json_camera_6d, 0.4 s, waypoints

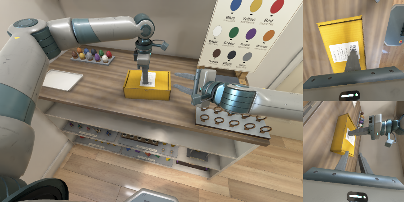R 114 -90 581, -47 -33 82, 4 -94 -35, 40. L -30 -101 680, 0 66 75, -7 75 -66, 0. Base. Head 13 48. Camera 527, 0 -67 -75
{"right": {"position": [0.114, -0.090, 0.581], "rotation": [-0.884, 0.133, -0.448, 0.036, -0.936, -0.350], "gripper": 0.040}, "left": {"position": [-0.030, -0.101, 0.680], "rotation": [0.997, 0.055, -0.049, -0.074, 0.749, -0.658], "gripper": 0.000}, "base": [0.000, 0.000, 0.000], "head": [0.227, 0.839]}

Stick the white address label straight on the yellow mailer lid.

{"right": {"position": [0.114, -0.091, 0.582], "rotation": [-0.883, 0.134, -0.449, 0.036, -0.936, -0.350], "gripper": 0.040}, "left": {"position": [-0.057, -0.129, 0.650], "rotation": [0.997, 0.055, -0.049, -0.074, 0.741, -0.667], "gripper": 0.015}, "base": [0.000, 0.000, 0.000], "head": [0.226, 0.839]}
